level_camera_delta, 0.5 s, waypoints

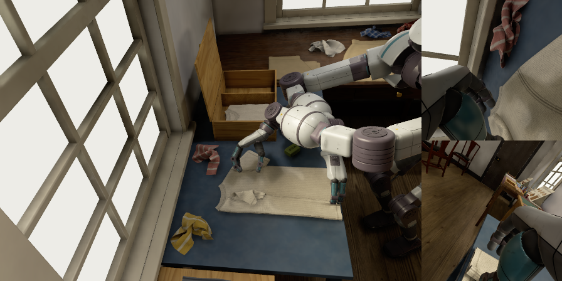R 356 1083 826, -2 98 -21, -13 -21 -97, 44, tips 22 26 153, 30 90 155, 6 91 155. L 40 1072 986, -9 74 -67, 99 0 -13, 56, tips 21 -20 153, 30 -96 155, 6 -96 154. Base. Camera 1156, -8 67 74, 99 11 0

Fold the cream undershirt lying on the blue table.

R512475604519499498501t500501500i500500500m500500500 L512474574564512492501t500498500i500501500m500501500 B500500500
